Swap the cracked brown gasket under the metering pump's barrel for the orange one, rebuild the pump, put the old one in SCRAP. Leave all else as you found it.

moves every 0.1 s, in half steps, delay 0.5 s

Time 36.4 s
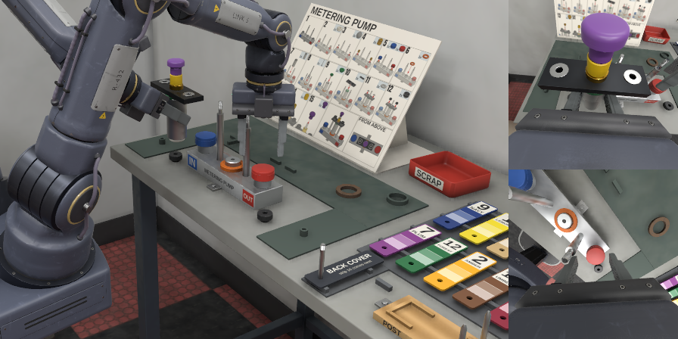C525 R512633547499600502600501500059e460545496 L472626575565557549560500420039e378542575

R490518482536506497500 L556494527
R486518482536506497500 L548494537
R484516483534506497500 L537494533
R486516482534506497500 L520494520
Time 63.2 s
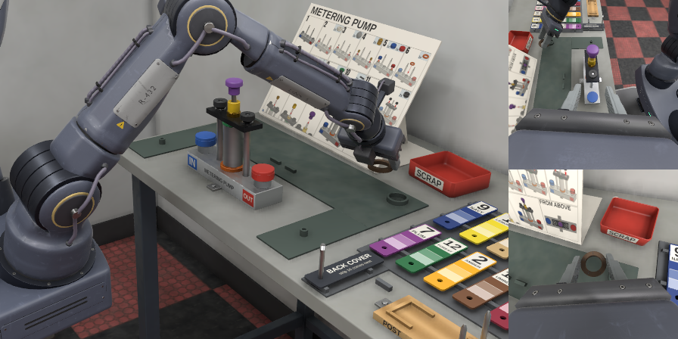C525 R572641569540571558582501442048e482562514 L478597596534571438412500452046e382556611

R576510523502528498500
R554510516502520498500
R528504507502512500500
hold
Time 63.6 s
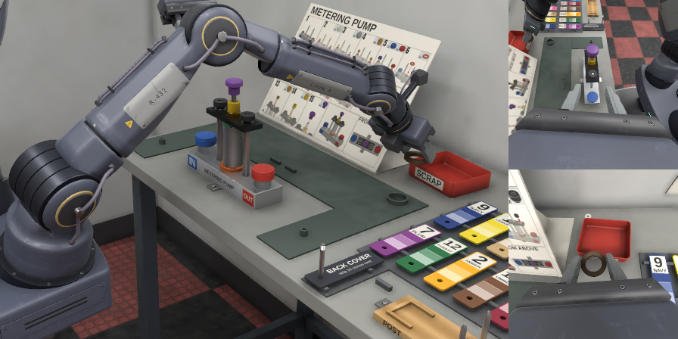C525 R591640575554571545564500423048e487574530 L478597596534571438412500452046e382555611

hold
R498498498
hold
hold
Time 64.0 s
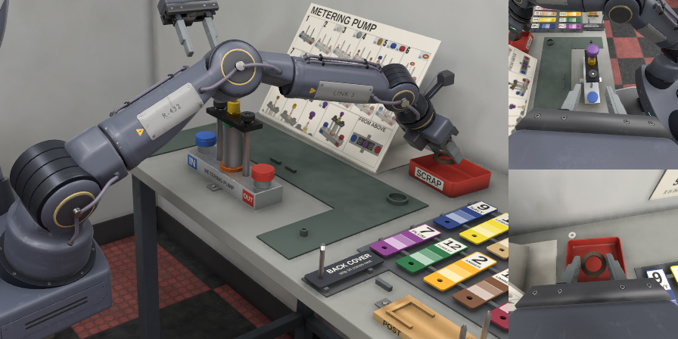C525 R604642580561571536551501414048e493590536 L478597596534571438412500452046e382555611

R498524498498500498500
R500550500
R500556500
R498542498500500500514
